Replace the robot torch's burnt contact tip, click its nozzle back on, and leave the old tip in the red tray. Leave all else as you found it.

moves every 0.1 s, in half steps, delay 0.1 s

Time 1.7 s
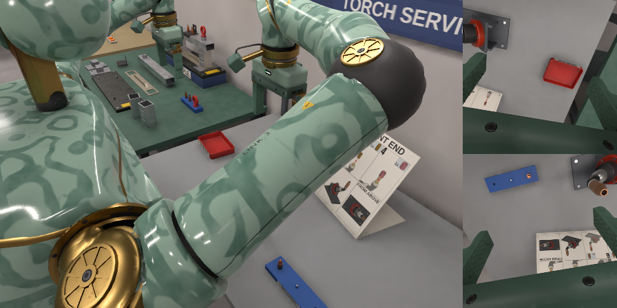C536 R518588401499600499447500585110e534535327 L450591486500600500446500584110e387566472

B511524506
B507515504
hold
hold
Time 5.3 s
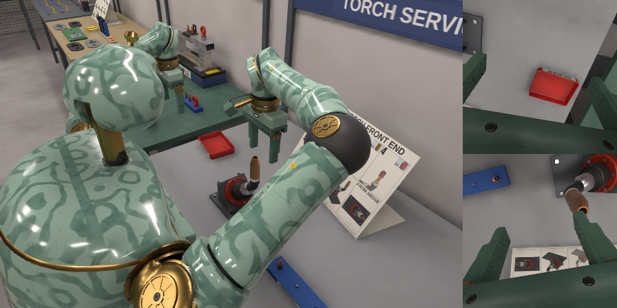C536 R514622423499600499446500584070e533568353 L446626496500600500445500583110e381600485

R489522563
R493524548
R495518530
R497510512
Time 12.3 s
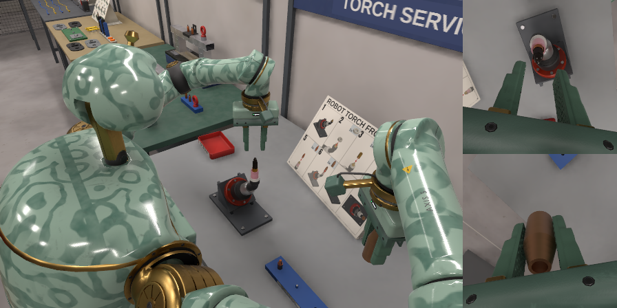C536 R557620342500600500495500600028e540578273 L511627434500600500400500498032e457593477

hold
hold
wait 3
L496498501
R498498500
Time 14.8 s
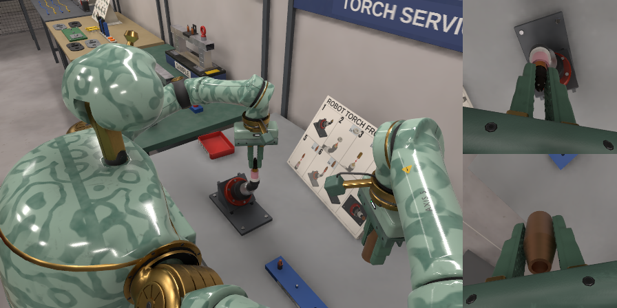C536 R556619342500600500495500600028e540578273 L511641434500600500400500496012e458606478

L500500500500408500500
L498500500500392500500
R500498500 L498500500500392502500
L498500500500392502500
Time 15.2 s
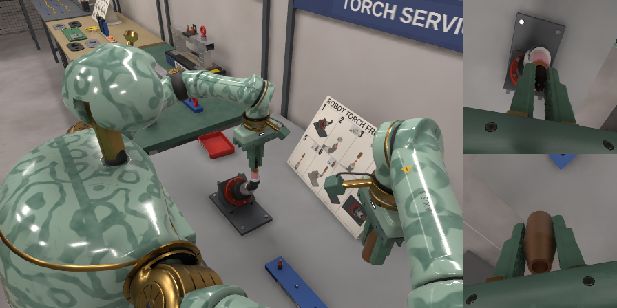C536 R556619342500600500495500600028e540578273 L511641434500600500424500435012e457599479

L498500500502392500500
L498500500502394500500
L498500500500394500500
L497500497500390502500
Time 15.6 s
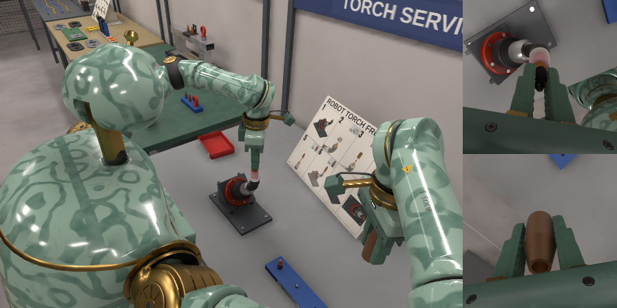C536 R556619342500600500495500600028e540578273 L512641434500600500497500400012e455590478

L497502497501392502500
L497502497501392502500
L497502497500392500500
L497502497500392502500
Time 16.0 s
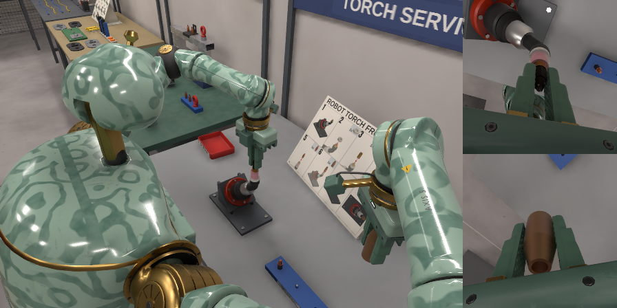C536 R556619342500600500495500600028e540578273 L512641435500600500573500431012e453581476

L497502497500394502500
L497502497501394502500
L499502498501392502500e498454473
L499502498500390502500
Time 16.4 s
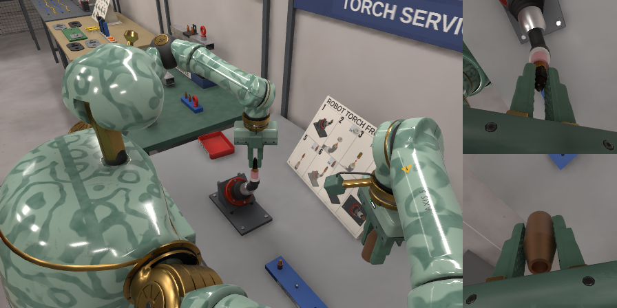C536 R556619342500600500495500600028e540578273 L511641435500600500600500507012e452573473

L499502498501392502500
L499502498502392500500e500476482
L499502498502392500500e502492492
L498502500500394502500e502500499
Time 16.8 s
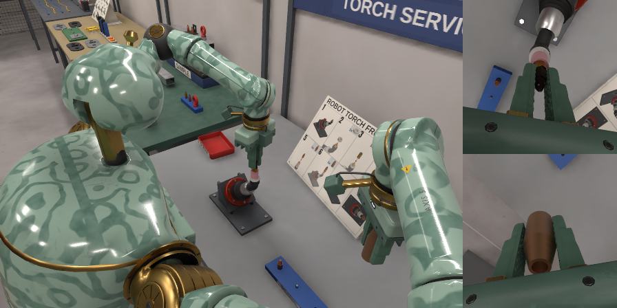C536 R556619342500600500495500600028e540578273 L511641434501600500561500579012e451564467

L500502500500394500500e502502500
L500502500502392500500e504504501
L500502500501392502500e502502500
L500502500500392500500e502500499
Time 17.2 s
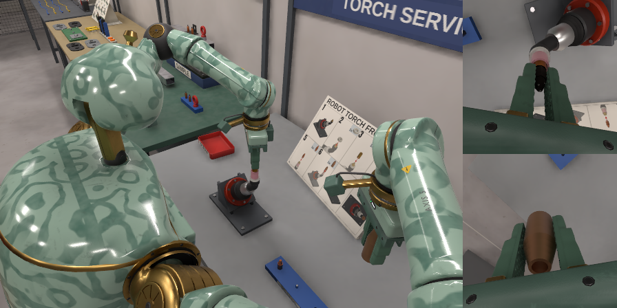C536 R556619342500600500495500600028e540578273 L511641434500600500482500598012e451564467

L500502500502392500500e502502500
L500502500502392500500e504506501
L500502502500392500500e500500498
L498502501500392500500e499492494
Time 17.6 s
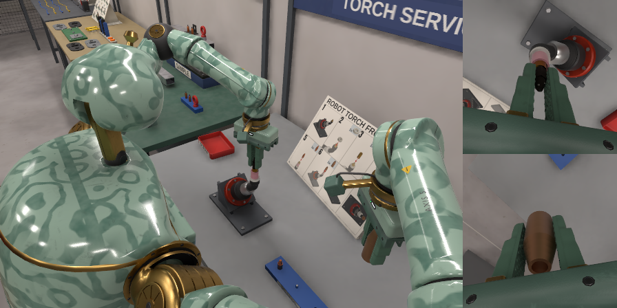C536 R556619342500600500495500600028e540578273 L511641434500600500415500553012e451564467

L498502501502400500500
L498502501501440502500
L498502501501480502500
hold
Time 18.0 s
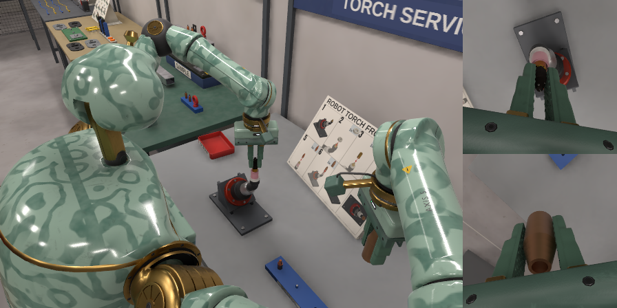C536 R556619342500600500495500600028e540578273 L512641434500600500400500496012e451560464

hold
L500500500500500500500
hold
hold
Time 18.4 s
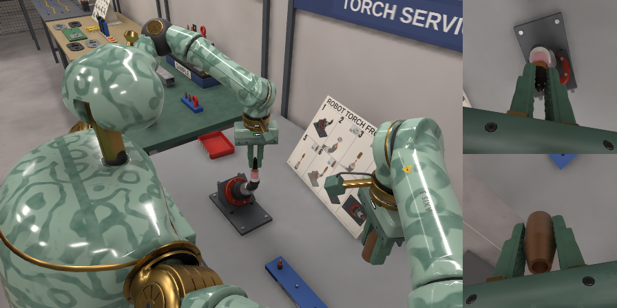C536 R556619342500600500495500600028e540578273 L512641434500600499400500495012e451560464

hold
L500500500500500500500
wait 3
L500500500500500500514
hold
hold
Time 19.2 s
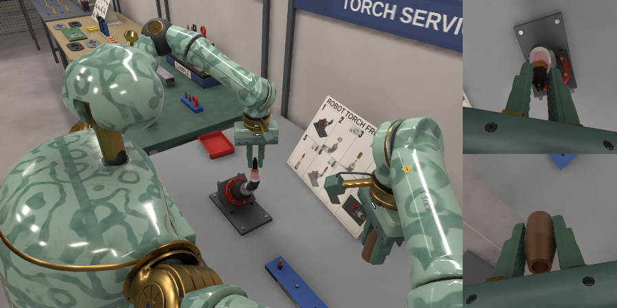C536 R556619342500600500495500600028e540578273 L512641434500600500400500495026e451560464

hold
L498498500
L498500500500532500500
L498502501500578500500
L498502501500604500500
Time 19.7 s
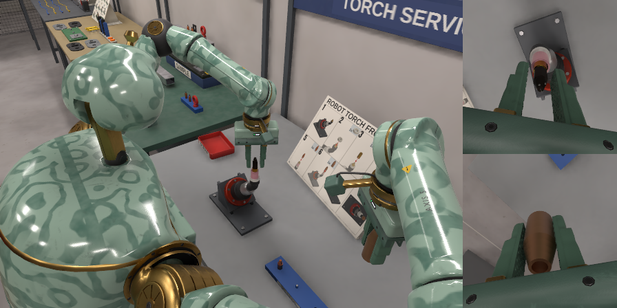C536 R556619342500600500495500600028e540578273 L512641434500600500401500514026e451564467

L498500501500608500500
L498500500500608500500
L499500498500608500500
L500500498500608502500
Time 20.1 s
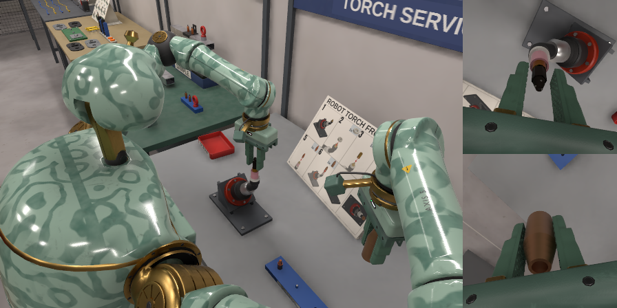C536 R556619342500600500495500600028e540578273 L511641434500600500435500576026e452571472

L500500500500608502500
L498498500498608500500
L498498500498608500500
L498500500500608500500
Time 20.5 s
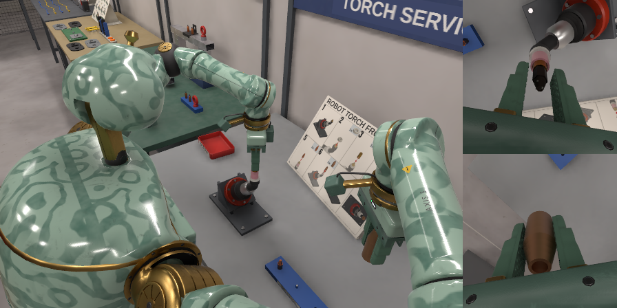C536 R556619342500600500495500600028e540578273 L511641434500600500513500599026e453580476

L500500500500608500500
L500500498500608500500
L499500498500608500500
L498500500500608500500
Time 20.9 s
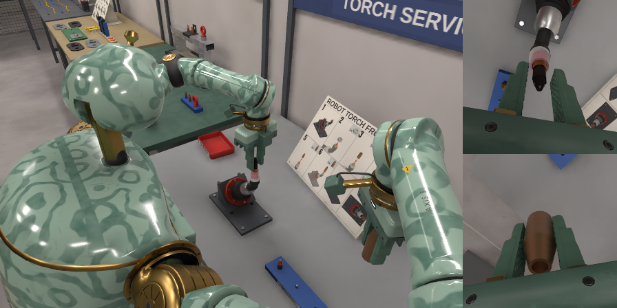C536 R556619342500600500495500600028e540578273 L511641434500600500582500557026e455589478

L500500500500606500500
L500500500498608500500
L498498500498608500500
L498498500500608500500e511544497
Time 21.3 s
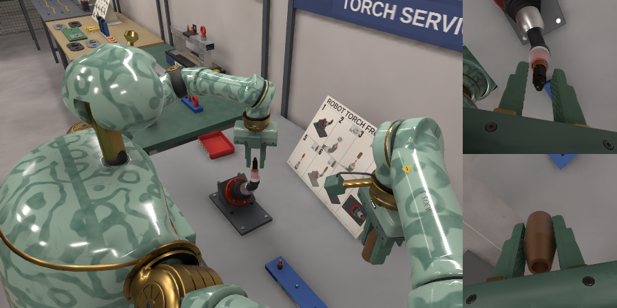C536 R556619342500600500495500600028e540578273 L511641434500600500597500477026e456598479

L500500498500608500500
L500500500500608498500
L498500500500608498500e502516499
L498500500500606500500e500498500
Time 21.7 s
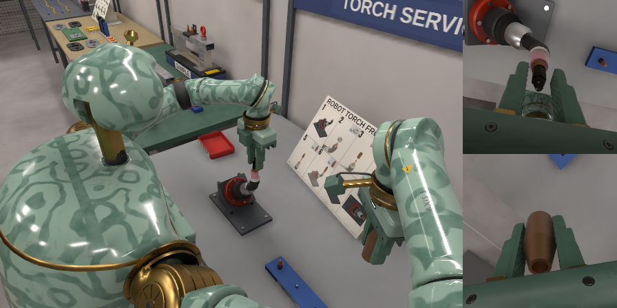C536 R556619342500600500495500600028e540578273 L511641434500600500548500412026e458607478

L498498500500608500500e500496500
L500498500500610500500e500498500
L500500500500606500500e500498500
L498500500500608500500e500500500
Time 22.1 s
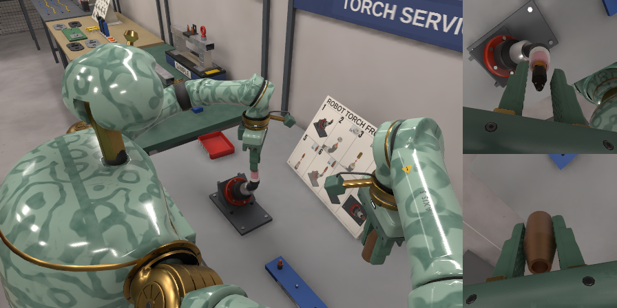C536 R556619342500600500495500600028e540578273 L511641434500600500458500409026e459607478

L498498500498610500500e502508499
L500498500498608500500
L500500500500608500500
L498500500500578500500
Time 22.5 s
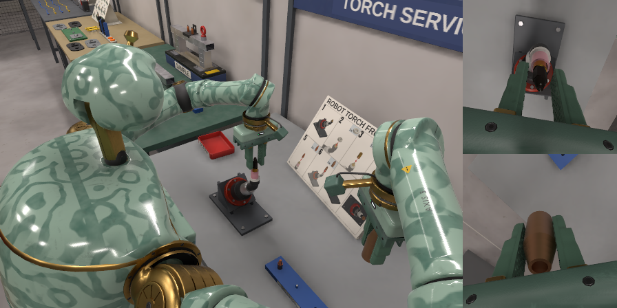C536 R556619342500600500495500600028e540578273 L511641434500600500408500461026e459610478

L499500498500534500500
hold
L500498500500500500474
hold
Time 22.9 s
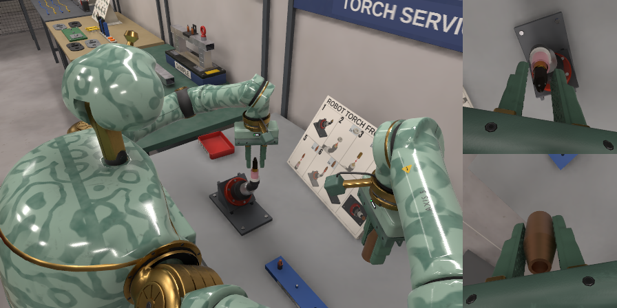C536 R556619342500600500495500600028e540578273 L511641434500600500400500496026e460613477

hold
hold
hold
L500498500500470500500
L500498500500424500500
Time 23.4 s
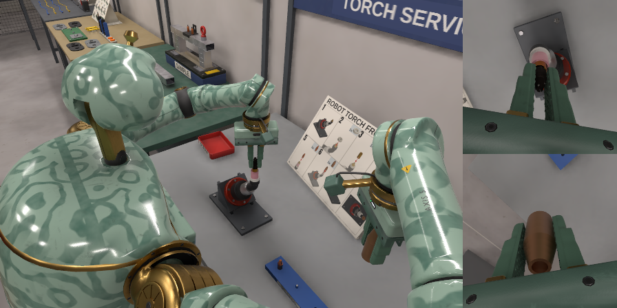C536 R556619342500600500495500600028e540578273 L511641434499600500400499493012e460613477

L500498500502398500500
L500498500502394500500
L498498500502392500500e490464506
L498498500502392500500
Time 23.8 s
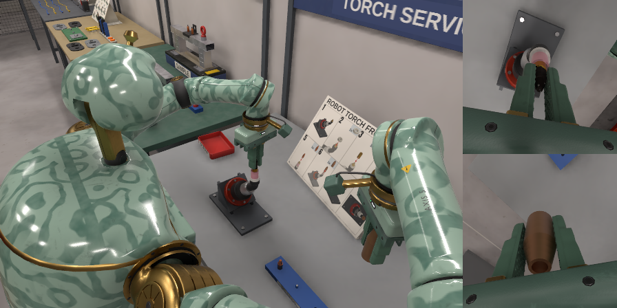C536 R556619342500600500495500600028e540578273 L511641434500600500432500426012e458605478

L498498500500392502500
L498498500500392502500
L499498498501392502500
L499500498501392502500
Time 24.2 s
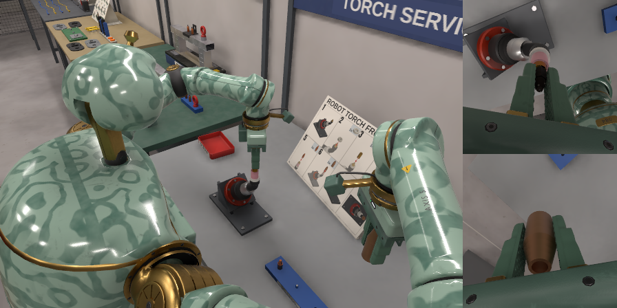C536 R556619342500600500495500600028e540578273 L512641434500600500510500400012e456597479

L499498498500390500500
L499498498500392500500
L499498498501394502500
L499500498501392502500
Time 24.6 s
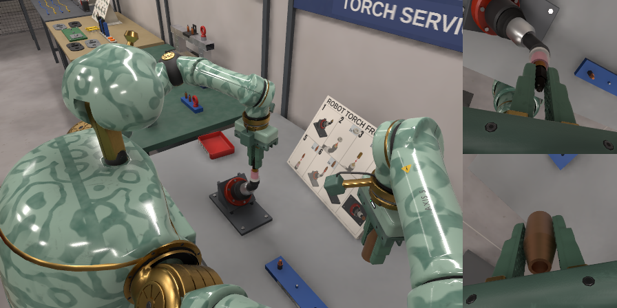C536 R556619342500600500495500600028e540578273 L512641435500600500581500441012e454587478

L499500498500392500500
L499500498500394500500
L499500496501394502500
L499500496501392502500
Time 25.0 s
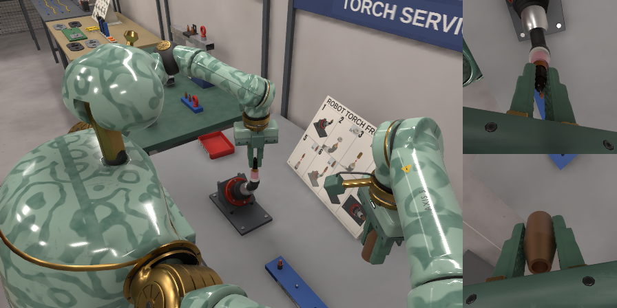C536 R556619342500600500495500600028e540578273 L511641435500600500598500520012e453578475

L499500496500392500500
L499500498500392500500
L500500498501392502500
L500500498502392500500
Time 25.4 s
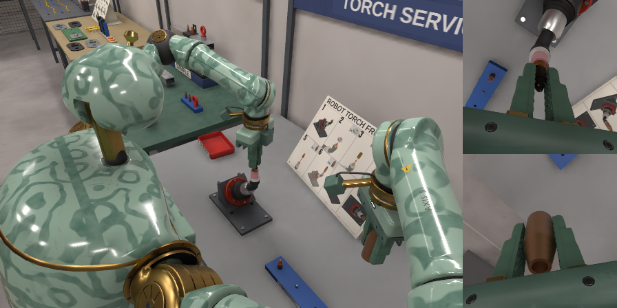C536 R556619342500600500495500600028e540578273 L511641434500600500551500586012e451569471

L500500498502392500500e499480485
L500500498500392500500e501494494
L500498498500392500500e501496496
L500498498502392500500e502502500
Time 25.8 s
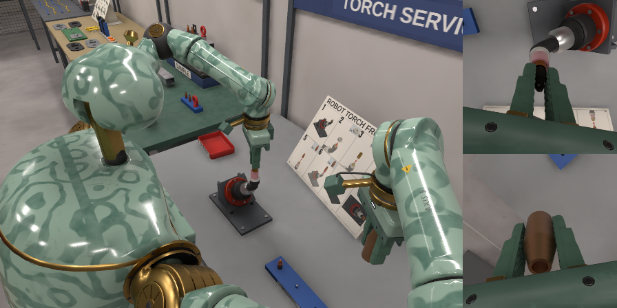C536 R556619342500600500495500600028e540578273 L511641434500600500470500596012e451564467

L500498498502392500500e501504502
L500498500500392500500e501504502
L500498500502392500500e500498498
L500498500502392500500
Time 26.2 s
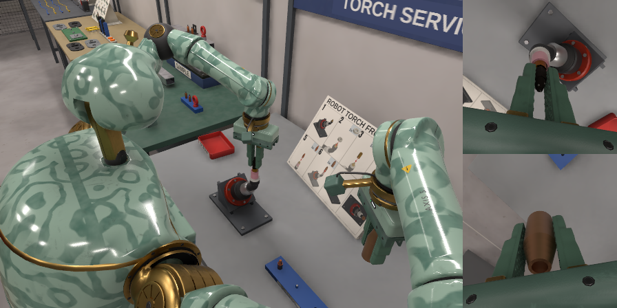C536 R556619342500600500495500600028e540578273 L511641434500600500409500542012e451564467

L500498500502420500500
L500498500502466500500
hold
hold
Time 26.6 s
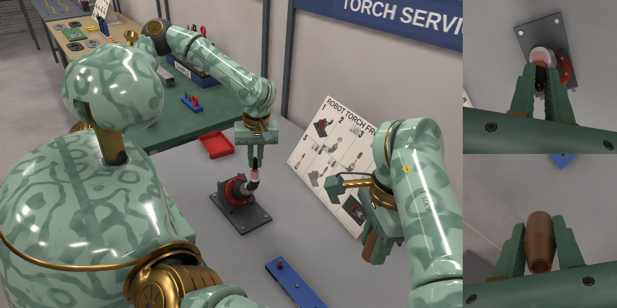C536 R556619342500600500495500600028e540578273 L512640434500600500400500497012e451561464

L500498500502500500514
hold
hold
L498500500
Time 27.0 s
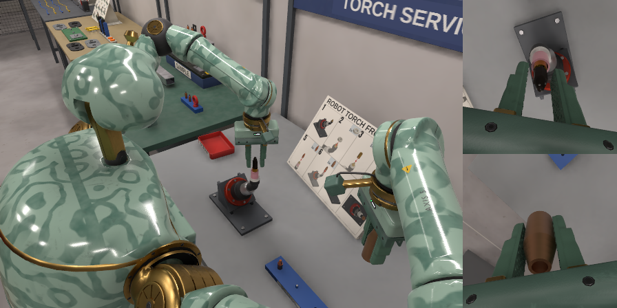C536 R556619342500600500495500600028e540578273 L512640434500600500400500496026e451560464

hold
L498500500500530500500
L498500500498574500500
L498500500498600501500
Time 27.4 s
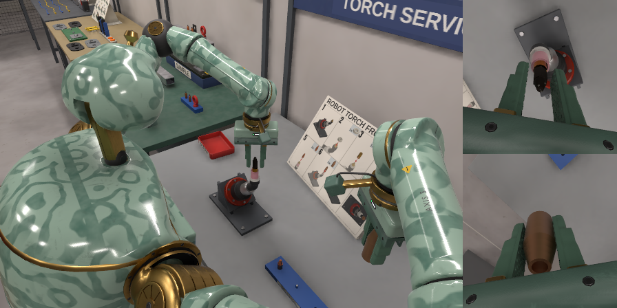C536 R556619342500600500495500600028e540578273 L512640434500600500401500514026e451561465

L500500500500608500500
L500500500500608500500
L498500500500608500500
L498498500498608500500
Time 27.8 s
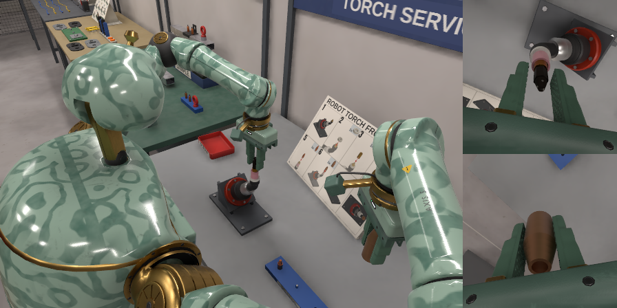C536 R556619342500600500495500600028e540578273 L512640434500600500443500582026e452571471

L498500500498608500500
L500500500500608500500
L500500500500608500500
L499500498500608500500
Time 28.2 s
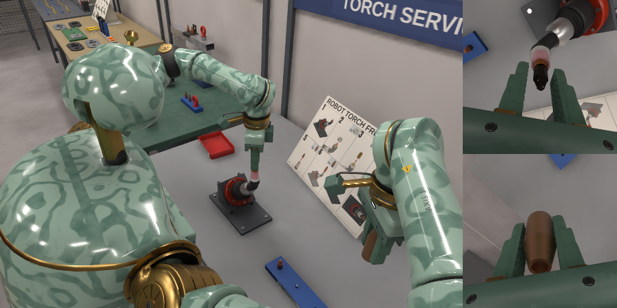C536 R556619342500600500495500600028e540578273 L512640434500600500523500597026e453580476

L498500500500610500500
L500500500500608500500
L500500500500608500500
L499500498500606500500
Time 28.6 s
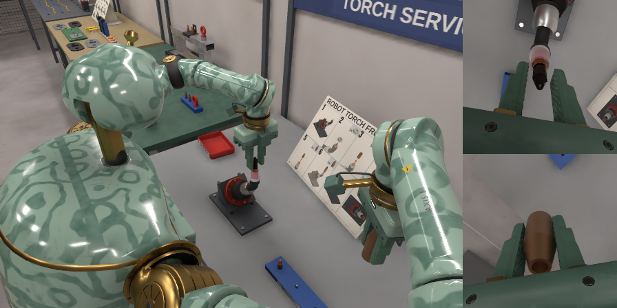C536 R556619342500600500495500600028e540578273 L512641434500600500588500548026e455589478

L498498500500608500500e510544502
L498498500500608500500
L500500500500606500500
L500500500500606500500
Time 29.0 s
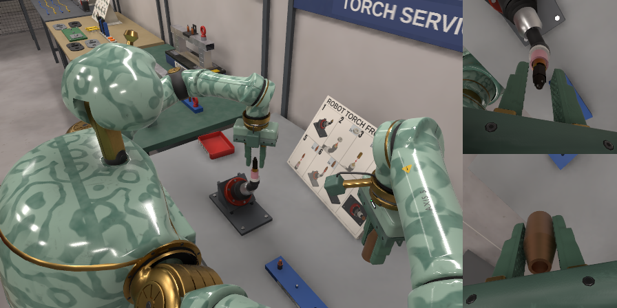C536 R556619342500600500495500600028e540578273 L511641434500600500591500458026e457601478

L498500500500608500500e512544495
L498500500500608500500e507534498
L498500500500608500500e502512499
L500500500500606500500e500500500
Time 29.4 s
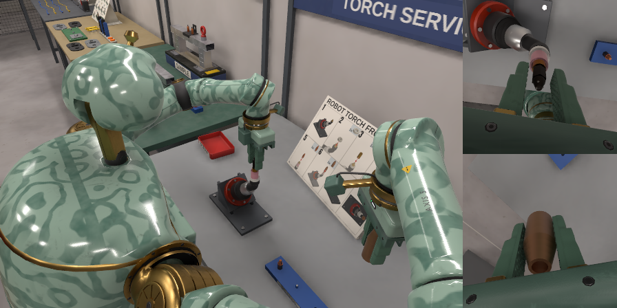C536 R556619342500600500495500600028e540578273 L511641434500600500539500408026e459607478

L499500498498608500500e500498500
L498500500498608500500e500500500
L500498502500608500500e500500500
L500500500500610500500e500498500
